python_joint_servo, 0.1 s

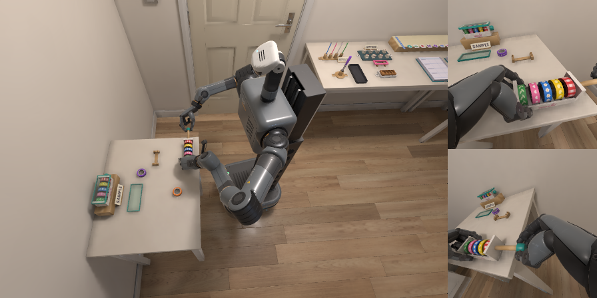R joints -33 42 7 127 -99 40 -152, 397 -177 29, 12 84 -52, 97 -22 -13, 13, tips 15 29 122, 25 60 124, 6 57 124, -14 43 56. L joints 89 68 -122 137 4 -39 143, 433 13 17, -8 -49 -87, -100 5 6, 28, tips 16 -16 123, 26 -76 125, 6 -45 63, -14 -42 56. Torso joints 606. Base. Camera 439 606 1105, -16 -48 -86, -96 27 3
right.servo_j([-0.584, 0.740, 0.115, 2.210, -1.721, 0.700, -2.648])
right.gripper.move(0.013)
right.move_thumb(0.015, 0.029, 0.122)
right.move_index(0.025, 0.060, 0.124)
right.move_middle(0.006, 0.057, 0.124)
right.move_ring(-0.014, 0.043, 0.056)
left.servo_j([1.553, 1.193, -2.125, 2.386, 0.077, -0.673, 2.499])
left.gripper.move(0.028)
left.move_thumb(0.016, -0.016, 0.123)
left.move_index(0.026, -0.076, 0.125)
left.move_middle(0.006, -0.045, 0.063)
left.move_ring(-0.014, -0.042, 0.056)
torso.move(0.606)
base.move(0.000, 0.000, 0.000)

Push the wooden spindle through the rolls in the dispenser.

right.servo_j([-0.529, 0.717, 0.059, 2.232, -1.842, 0.705, -2.541])
right.gripper.move(0.000)
right.move_thumb(0.022, 0.059, 0.111)
right.move_index(0.024, 0.043, 0.117)
right.move_middle(0.006, 0.043, 0.117)
left.servo_j([1.535, 1.177, -2.123, 2.371, 0.061, -0.675, 2.506])
left.gripper.move(0.013)
left.move_thumb(0.021, -0.049, 0.114)
left.move_index(0.023, -0.042, 0.113)
left.move_middle(0.006, -0.045, 0.064)
left.move_ring(-0.013, -0.042, 0.056)
